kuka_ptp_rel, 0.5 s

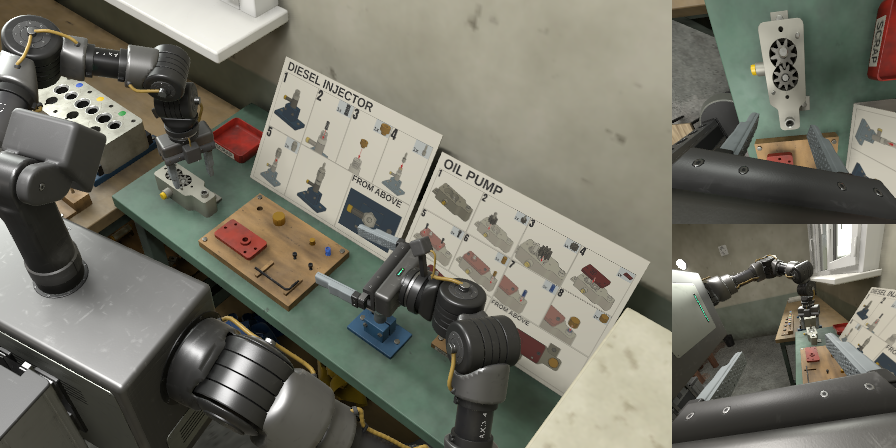R joints 14 48 19 131 -66 38 -108, 381 -235 295, 11 99 -7, 99 -11 3, 110. L joints 105 27 -116 93 -70 12 34, 561 239 106, 0 0 -100, 85 -52 0, 68. Torso joints 748. Camera -276 -589 1191, 59 33 -74, 48 -88 -1

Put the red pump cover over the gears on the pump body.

R: PTP_REL {A1 0.23, A2 0.00, A3 -0.06, A4 0.11, A5 0.04, A6 -0.08, A7 0.29}
L: PTP_REL {A1 -0.58, A2 -12.53, A3 2.40, A4 4.98, A5 1.73, A6 -1.10, A7 31.76}
SET_torso({t1 -0.9})
